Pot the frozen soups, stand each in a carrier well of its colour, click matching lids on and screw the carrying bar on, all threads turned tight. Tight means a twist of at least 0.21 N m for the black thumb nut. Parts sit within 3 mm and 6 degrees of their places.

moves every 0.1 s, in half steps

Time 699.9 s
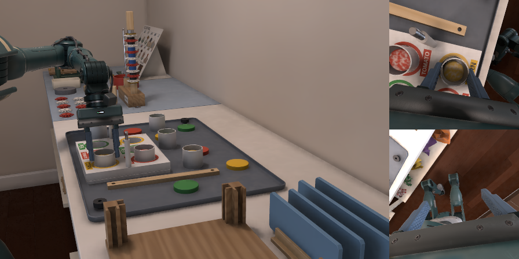C516 R395538425499600500473500404110e367510361 L441597526510595472405500467053e403540608

L500502500500500498510
hold
hold
hold
L500496500
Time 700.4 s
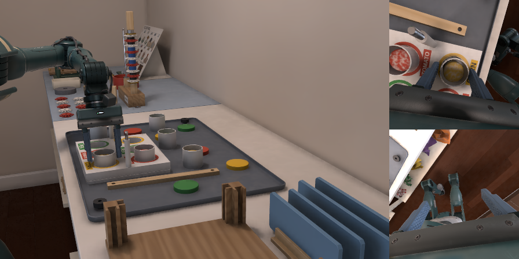C516 R395538425499600500473500404110e367510361 L441598526510595472405501467063e403540608

L502480500
L504460501500498500503
L518438504502498502500
L535424507505498503500
L565440511509494504500
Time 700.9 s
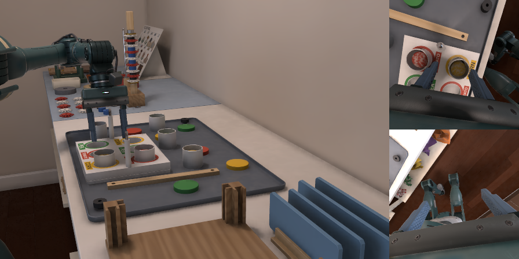C516 R395538425499600500473500404110e367510361 L447583527510596475406500465066e406539607

Re500500500 L590464519513492505500e558490467
L606492522517490506500
L616510524519488506500
L617522524519488508500
L617524526519488508500
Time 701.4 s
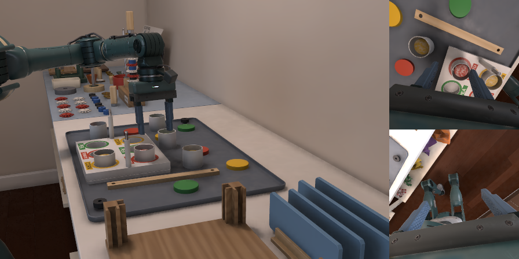C516 R395538425499600500473499404110e367510361 L477583534504599491410499456066e423538595

L611526525517490508500
L599528523515492505500e554498438
L570528515510494502500e538500453
L543524509506498499500e520504473
L519516506e508504489
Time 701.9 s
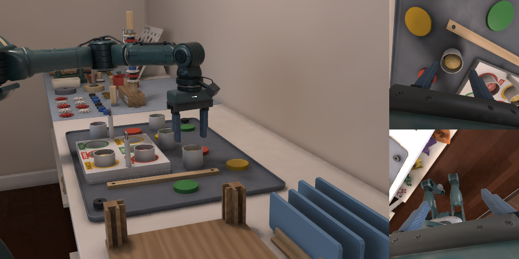C516 R395538425499600500473500404110e367510361 L497589538500600500413500451066e436539580

hold
hold
hold
L500512500500498500500
L502524500
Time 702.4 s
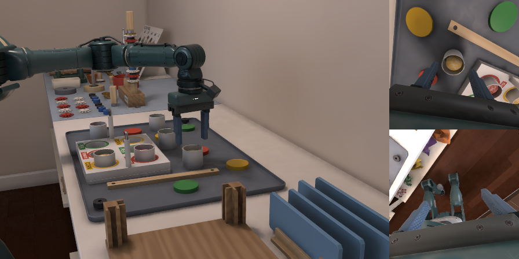C516 R395538425499600500473500404110e367510361 L497591539500600501413500451066e436539580

L502536502
L502542502
L502536502
L502524500
L500512500
